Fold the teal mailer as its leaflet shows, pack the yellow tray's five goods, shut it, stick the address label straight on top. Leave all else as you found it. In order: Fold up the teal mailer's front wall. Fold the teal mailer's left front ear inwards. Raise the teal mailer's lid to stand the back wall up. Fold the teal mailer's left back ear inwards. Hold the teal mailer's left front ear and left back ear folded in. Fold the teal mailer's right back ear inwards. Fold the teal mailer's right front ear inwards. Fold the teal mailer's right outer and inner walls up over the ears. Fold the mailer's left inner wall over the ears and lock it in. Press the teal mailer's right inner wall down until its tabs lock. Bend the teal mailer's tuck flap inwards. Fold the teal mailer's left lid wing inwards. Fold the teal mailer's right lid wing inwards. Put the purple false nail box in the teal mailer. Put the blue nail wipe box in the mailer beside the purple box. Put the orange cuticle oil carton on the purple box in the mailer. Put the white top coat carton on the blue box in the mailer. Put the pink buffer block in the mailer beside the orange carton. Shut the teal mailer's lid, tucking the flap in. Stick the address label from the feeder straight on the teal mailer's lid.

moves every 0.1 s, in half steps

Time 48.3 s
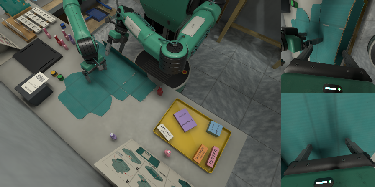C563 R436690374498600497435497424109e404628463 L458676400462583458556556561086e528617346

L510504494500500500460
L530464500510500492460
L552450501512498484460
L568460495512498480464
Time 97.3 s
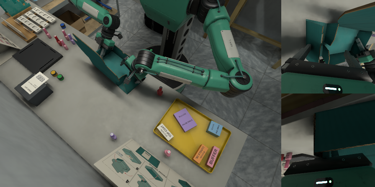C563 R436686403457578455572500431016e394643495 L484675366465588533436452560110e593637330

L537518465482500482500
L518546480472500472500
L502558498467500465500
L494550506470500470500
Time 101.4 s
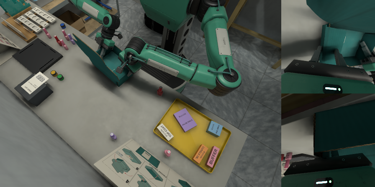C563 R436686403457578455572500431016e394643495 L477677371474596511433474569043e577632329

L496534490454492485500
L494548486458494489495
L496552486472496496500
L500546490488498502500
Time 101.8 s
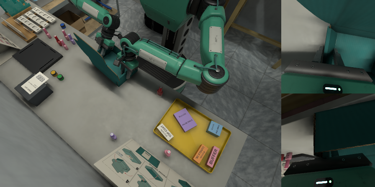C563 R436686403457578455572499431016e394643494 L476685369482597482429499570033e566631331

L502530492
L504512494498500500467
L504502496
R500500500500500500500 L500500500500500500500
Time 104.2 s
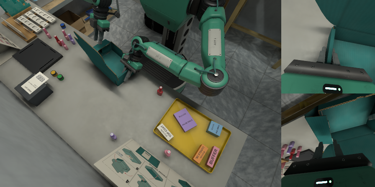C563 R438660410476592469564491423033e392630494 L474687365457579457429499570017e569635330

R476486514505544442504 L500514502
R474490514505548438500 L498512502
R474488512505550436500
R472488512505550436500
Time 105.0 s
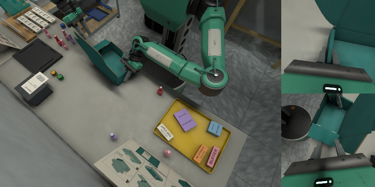C563 R426654414547583468471480406042e392640517 L474687365456578457429499571017e569635330

R468482505503550436505
R468482505503548438500
R468482501505544444503
R466488481503534456500e506510520
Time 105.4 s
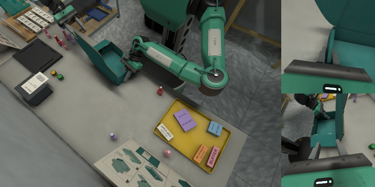C563 R419651414564559451437505423050e394645529 L474687365456578457429499571017e569635330

R465494465500524470500
R471500460502512486500
R481504466
R490502478500500500500
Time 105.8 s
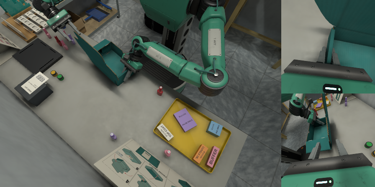C563 R413651406566553446432512428050e394647524 L474687365456578457429499571017e569635330

hold
hold
L500516502
hold
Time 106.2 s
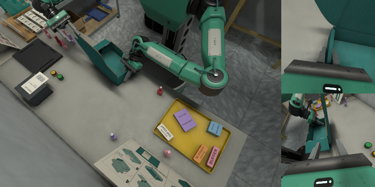C563 R413651406566552446432512428050e394647523 L474687365456578457429499571017e569635330

hold
R500500502
hold
hold
hold
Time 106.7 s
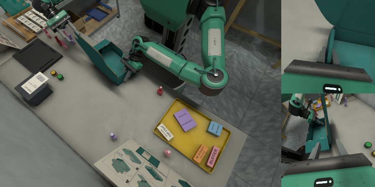C563 R412651406566553446432512428050e394647524 L474687365456579457429499571017e569635330

R492504526502504498500
R487508552504506496500
R513502568
R547492571500498500500
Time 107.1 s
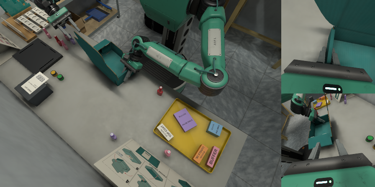C563 R412652415565552445430514430050e395646534 L474687365456579457429499571017e569635330

R563488565496492508500
R559490555494482516500
R544498529488468526500
R526504506481458538512
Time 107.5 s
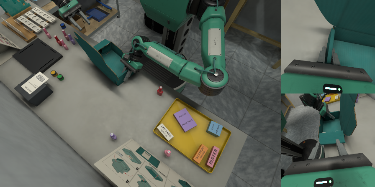C563 R424650427566557451439502421050e397643543 L474687365456578457429499571017e569635330

R520506494479450544500
R518506492479448546511e485498444
R518506492477448546500
R518506494477448548511
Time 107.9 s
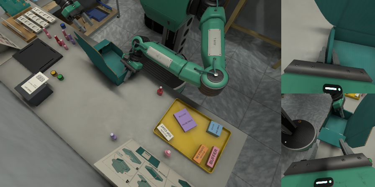C563 R428652425560572464479471407071e394644533 L474687365456579457429499571017e569635330

R516506492477448548500
R514506492479448548510
R514506492479448546500
R514506490477450546518
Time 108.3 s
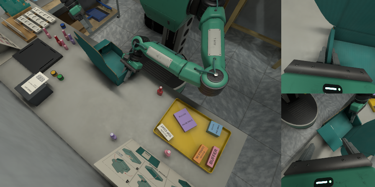C563 R431654424544585472529457415092e393643524 L474687365456579457429499571017e569635330

R514510488479454542500
R514518486481462532500
R518544476482476516500
R523570468482488502500
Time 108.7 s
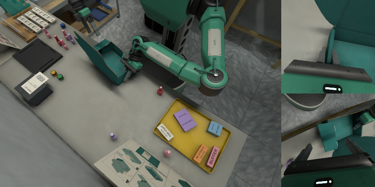C563 R434659420532589469561455435110e393646520 L474687365456578457429499571017e569635330

R523572464482496490500
R523556460480500482500
R529516456478500478500
R535484457476500478500e508526492
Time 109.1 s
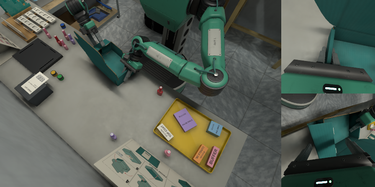C563 R440670411543579457557439444110e396656520 L474687365456579457429499571017e569635330

R528482470474500476500e510524510
R514494486476500478460
R502506498488500488460
R496512504498500498460
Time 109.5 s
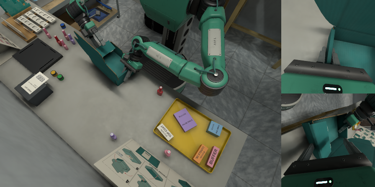C563 R443669407553565446547424454087e398661524 L474687365456579457429499571017e569635330

R494514506504500504468
R496512506506500506500
R500510502514500512500
R502510500522502522493
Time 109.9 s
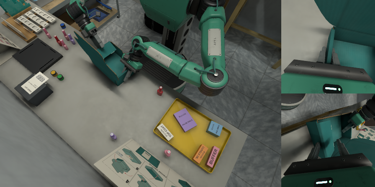C563 R442672408549572451551430450055e397659522 L474687365456578457429499571017e569635330

R502512498528502530500
R500514498529502534495
R500514498527502538500
R500514498525502542500
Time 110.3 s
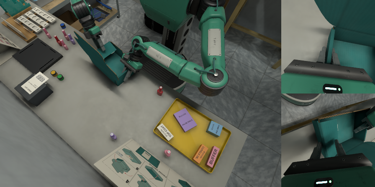C563 R442675408527590467565457437043e395653509 L474687365456578457429499570017e569635330

R498516496521504544500
R496522496515506544495
R492534496513506544500
R488544496509508540495
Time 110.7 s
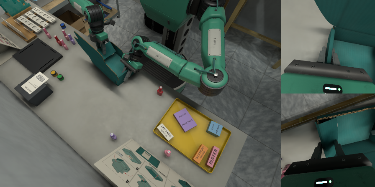C563 R441680407494598479572490431038e395648494 L474687365456578457429499570017e569635330

R488548496504506528500
R492546498498502514500
R494528502
R496510504500500500467
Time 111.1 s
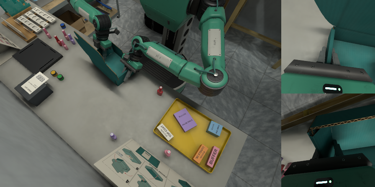C563 R439689406480596480571500429033e396651492 L474687365456579457429499570017e569635330

R496498504500500500500
R504496500
R504496500
R504494500
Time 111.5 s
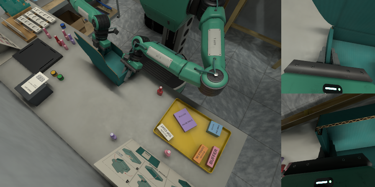C563 R438689407480596481570500429008e396650493 L474687366456579457429499571017e569635330

R502492502
R502492502498498500506
R500494500
hold
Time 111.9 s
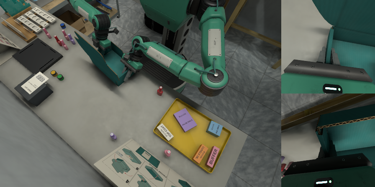C563 R438688408479596481571501429009e396650493 L474687365456578457429499571017e569635330

hold
R498496496486500510500
R494494494474500522500
R492494492470500528500
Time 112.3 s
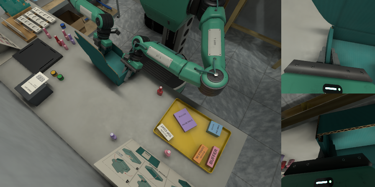C563 R437688407470591471571501430009e396650494 L474687366456578457429499571017e569635330

R492494492470500528500
R492500492474502522500
R492504492480502520500
R492512492482502518500
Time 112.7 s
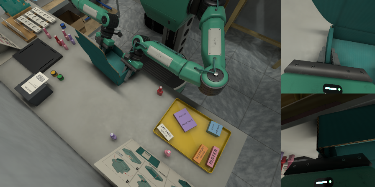C563 R436687406460582460571500430009e396651496 L474687366456578456429500570017e569635331

R490520492482502518500
hold
R494522494488502512514
R494522496488502512507
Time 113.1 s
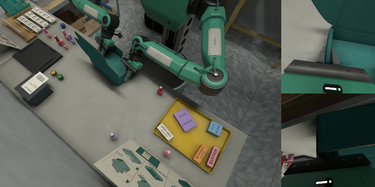C563 R436687405458580457571499430023e396652497 L474687366456579456429500570017e569635331

hold
hold
R498524500
hold
hold
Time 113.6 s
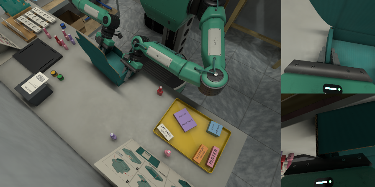C563 R435687405457579455571499430016e396652497 L474687366456578456429499570017e569635330

R500520500
R500516500
R500514500
hold
hold
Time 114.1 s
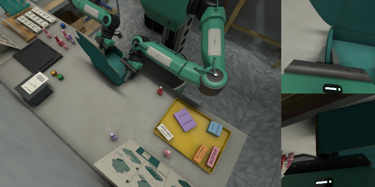C563 R435686405457578455571499430016e396652497 L474687366456578456429499570017e569635330

R504494506504502498517
R510466514510502492500
R516426520510500492500
R524402524508500492500
